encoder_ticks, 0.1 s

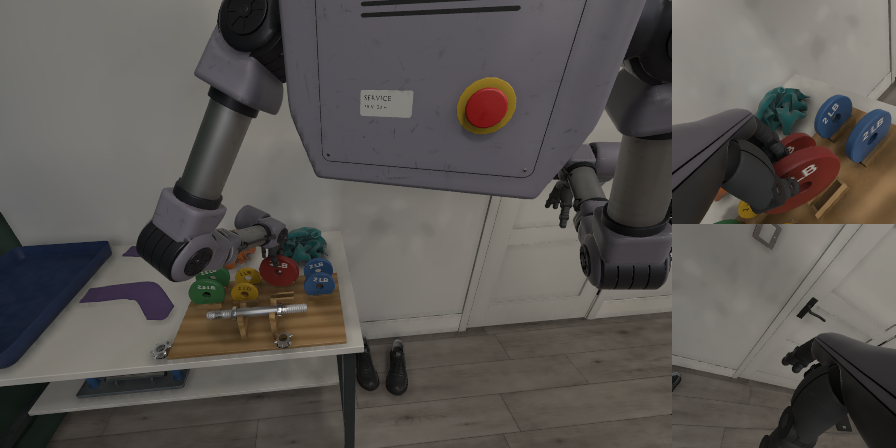R joints 9 16 99 15 -71 3, 530 -362 1147, 0 0 -100, 100 0 0, 96, tips 15 -12 123, 26 105 124, 5 106 125, -16 106 122, -40 102 103. L joints -28 24 98 9 -36 22, 301 422 981, -5 0 -100, -98 -18 5, 11, tips 16 -34 124, 22 -60 125, 5 -60 125, -12 -58 122, -30 -56 110. Torso joints 773. Base. Camera -405 -18 1590, 82 28 -51, 31 -95 -2
2149,2234,3176,2222,1243,2079,96,15,-12,123,26,105,124,5,106,125,-16,106,122,-40,102,103,1729,2322,3159,2152,1634,2300,11,16,-34,124,22,-60,125,5,-60,125,-12,-58,122,-30,-56,110,773,0,0,2048

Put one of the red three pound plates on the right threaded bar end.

2150,2232,3175,2220,1244,2078,96,15,-12,123,26,105,124,5,106,125,-16,106,122,-40,102,103,1700,2359,3224,2241,1618,2188,0,20,-68,107,20,-39,116,5,-50,121,-11,-52,119,-30,-57,110,774,0,0,2048
